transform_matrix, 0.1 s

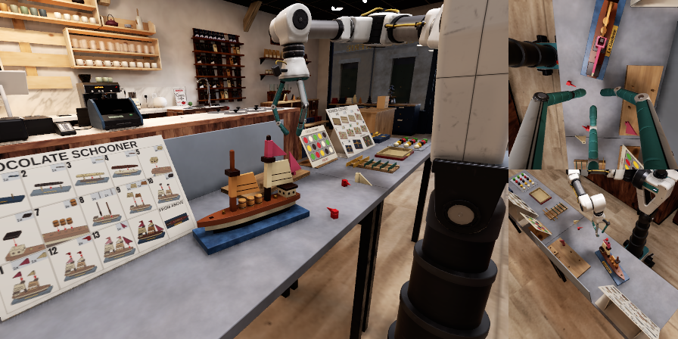R 428 -107 262, -3 -1 -100, 87 -49 -2, 34, tips 0 -24 199, 20 12 199, -20 12 200. Base. Camera -13 535 386, 66 -69 -30, -73 -68 -3
matrix: 0.492 0.870 -0.026 0.428 0.870 -0.493 -0.013 -0.107 -0.024 -0.016 -1.000 0.262; gripper: 0.034; thumb: 0.000 -0.024 0.199; index: 0.020 0.012 0.199; middle: -0.020 0.012 0.200
base: 0.000 0.000 0.000

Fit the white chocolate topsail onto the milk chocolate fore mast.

matrix: 0.809 0.587 -0.018 0.420 0.587 -0.809 -0.016 -0.165 -0.024 0.002 -1.000 0.236; middle: -0.020 0.012 0.199
